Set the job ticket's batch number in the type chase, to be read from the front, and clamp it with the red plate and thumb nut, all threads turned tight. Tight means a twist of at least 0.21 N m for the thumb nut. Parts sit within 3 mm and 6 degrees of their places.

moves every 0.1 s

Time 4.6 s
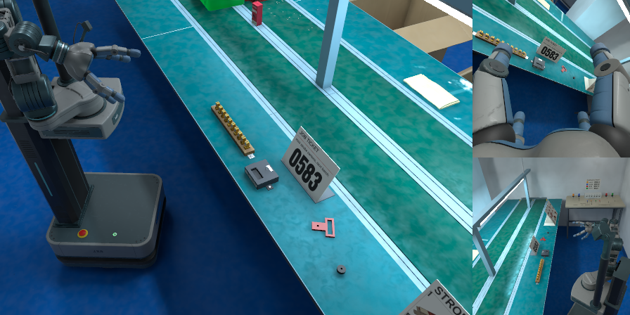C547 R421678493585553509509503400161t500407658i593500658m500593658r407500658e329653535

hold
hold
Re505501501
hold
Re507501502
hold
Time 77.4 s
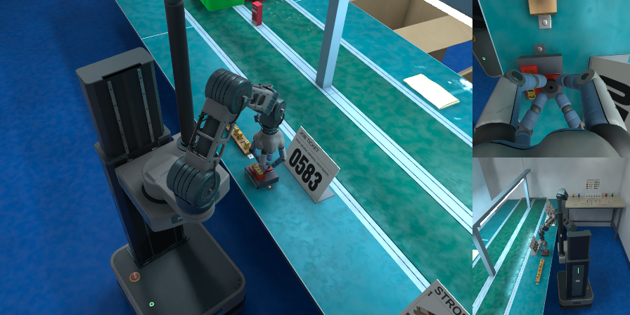C547 R532778505500600500596500473031t500475657i525500658m500525658r475500657e499666461

R500500500500448500500e499501499
R500500500500448500500
R500500500500448500500
R500500500500448500500
R500500500500448500500
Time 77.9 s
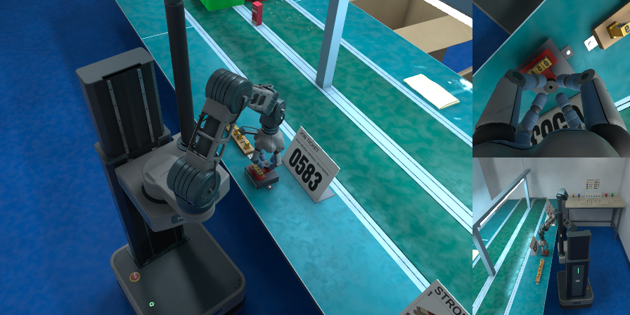C547 R532778505500600500577500564031t500475658i525500658m500525658r475500657e499665461

R500499499500448500500
R500500500499448500500
R500500500499448500500
R500500500500448500500
R500500500500448500500
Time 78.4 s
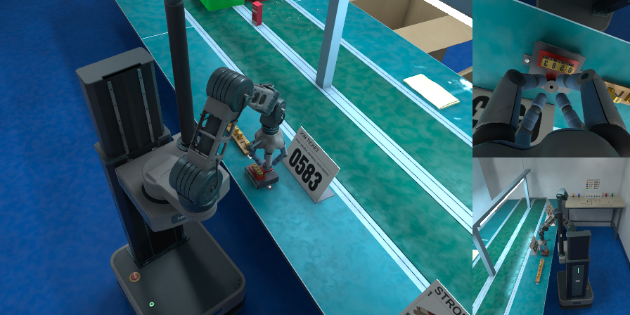C547 R532778505500600500492500600031t500475658i525500658m500525658r475500657e500665462

R499500500500447500500
R499500500500447500500
R500500500500448500500
R500500500500448499500
R500499500500448499500e497502499
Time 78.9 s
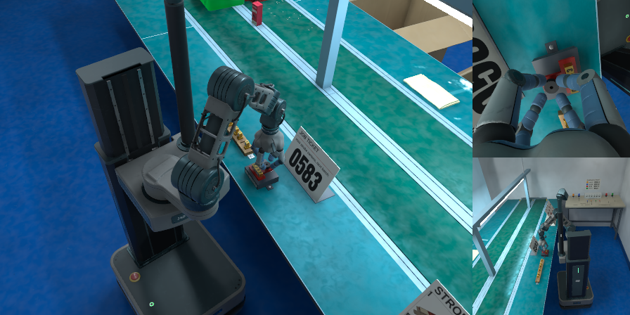C547 R532778505500600500413500550031t500475658i525500658m500525658r475500657e500664462

R500500500500450500500
R500504499500462500500
R500508500500475500500
R500505500500488500500
hold
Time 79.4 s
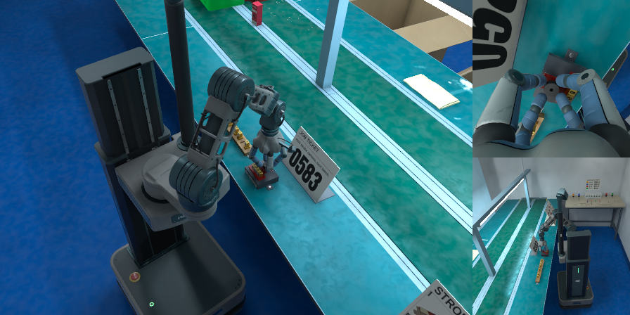C547 R532780505500600500400500491031t500475658i525500658m500525658r475500657e500665463

R500500500
hold
hold
hold
R500500500500502500500t500506500i495500500m500495500r504500501
R500500500500507500500
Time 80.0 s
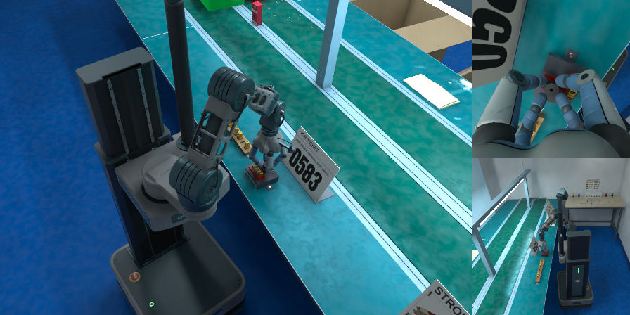C547 R532780505500600500400500494027t500478658i523500658m500523658r477500658e500665463

R500500500500524500500t500506500i495500500m500495500r504500500
R500500500500543500500t500501500i499500500m500499500r506500500
R500500500500553500500t500505498i493500497m500492497r507500497
R500500500500554500500t500510495i486500493m500485493r513500493
R500501500500554500500t500514493i480500490m500480490r518500490
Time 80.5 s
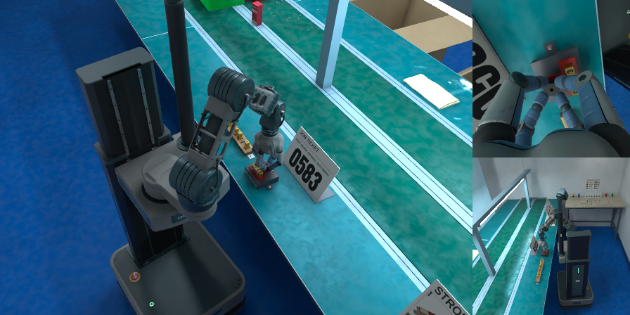C547 R532780505500600500427500569022t500480658i521500658m500521658r480500657e500665463

R500500500500554500500
R500500500500555500500
R500500500500555500500
R500500500500554500500e498503498
R500500501500554500500
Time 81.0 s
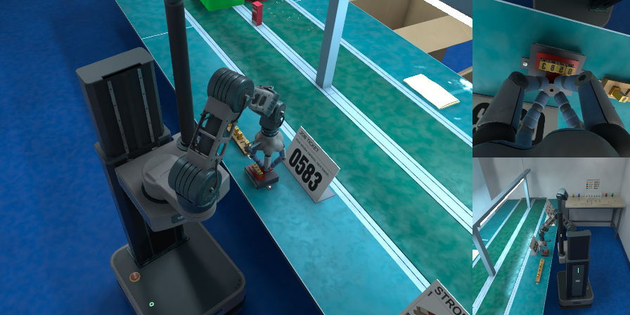C547 R532780504500600500519500598021t500481658i521500657m500521658r480500657e500666463

R500499501500554500500
R500500501500554500500
R500500501500555500500
R501499501501555500500
R501500500501554500500
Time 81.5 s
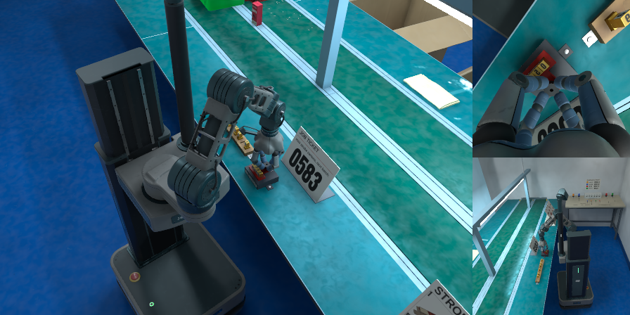C547 R532780504500600500593500536021t500481658i520500657m500521658r480500657e500666463

R501500500500554499500
R501499501500555500500e497504498
R501499500500555500500
R501499500500554500500
R501500500500554500500
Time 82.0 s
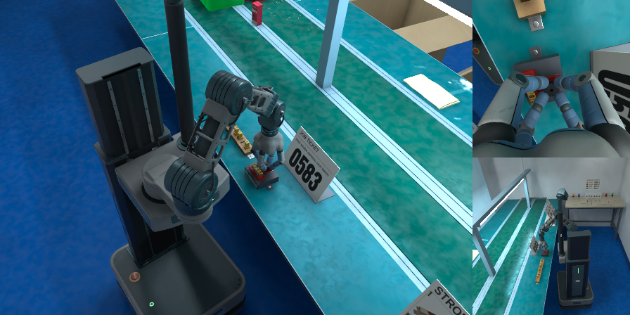C547 R532780505499600499581500441021t500481658i520500657m500521658r480500657e499667462

R501500500500555499500
R501499500500555499500
R501499500500554500500
R501500500501554500500
R501500499500555499500
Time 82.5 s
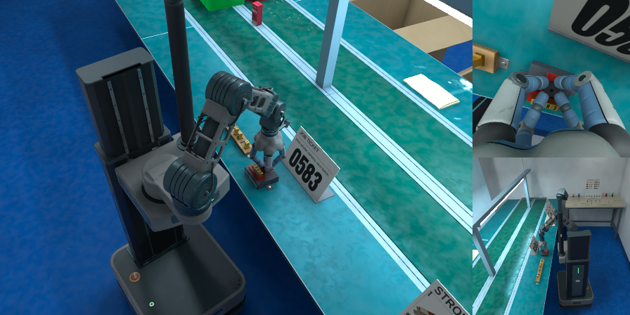C547 R532780505500600500494500400021t500481658i520500657m500521658r480500657e499668462

R501499499500551500500
R500499499500532500500
R500499499500512500500
hold
hold
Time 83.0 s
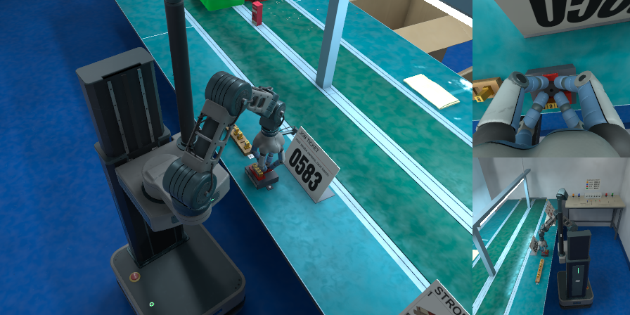C547 R532780505500600500456500410021t500481658i520500657m500521658r480500657e499668462

R500496499500496500500t500509496i486500494m501486493r513500494
R500492499500490500500t500503499i495500498m500495498r504500498
R500492500500474500500t500499500i501500500m500501500r499500500
R500492500500457500500t500497500i503500500m500503500r497500500
R500497500500448500500t500495500i506500500m500506500r495500500
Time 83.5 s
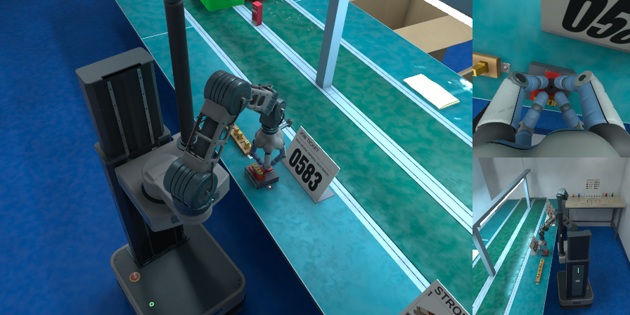C547 R532778505500600500501500400025t500479658i522500657m500522657r478500657e498667461

R500501500500447500500t500495500i504500500m500504500r496500500
R500501499500448500500e499501499
R500500500500448500500i501500500r499500500
R500499500500447500500
R500500500500447500500
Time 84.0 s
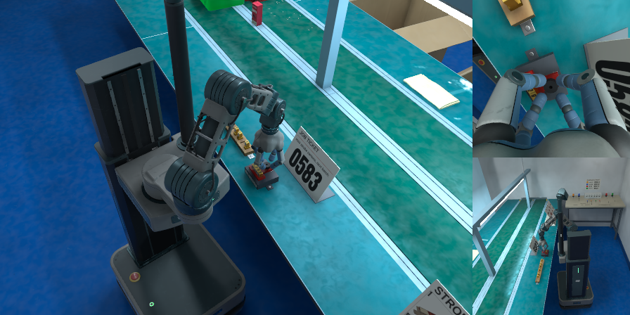C547 R532778505500600500583500445031t500475658i525500657m500525657r475500657e498666461

R500500500500448500500
R499500500500448500500
R500500500500448500500
R500500500500448500500
R500500500500447500500
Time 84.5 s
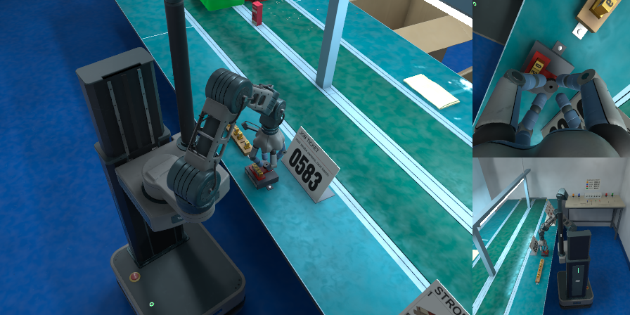C547 R532778505500600500593500537031t500475658i525500657m500525657r475500657e499665461

R500500500500447500500
R500500500499448500500
R500500500499448500500
R499500500500448500500e499501499
R500500500500448500500
